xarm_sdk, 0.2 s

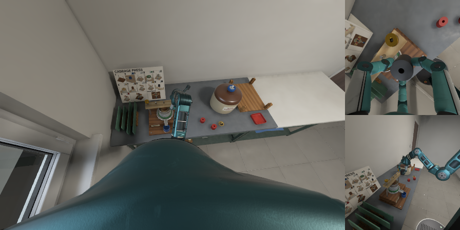R 543 -92 263, 24 -3 -97, -96 -18 -23, 44, tips 0 -30 152, 26 15 152, -26 15 152. Base. Camera 96 -8 913, 49 -6 -87, -11 -99 0
arm.set_servo_cartesian([543.3, -92.3, 263.2, -166.6, -4.4, -80.3])
arm.set_gripper_position(252)
arm.move_thumb(0.0, -30.1, 151.5)
arm.move_index(26.3, 15.2, 151.7)
arm.move_middle(-26.1, 15.1, 151.8)
base.move(0.0, 0.0, 0.0)

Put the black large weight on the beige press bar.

arm.set_servo_cartesian([571.5, -46.9, 285.1, -167.1, -4.2, -74.7])
arm.set_gripper_position(167)
arm.move_thumb(0.0, -7.3, 142.2)
arm.move_index(-2.8, -2.3, 135.4)
arm.move_middle(3.7, -2.3, 134.7)
base.move(0.1, 0.0, 0.0)
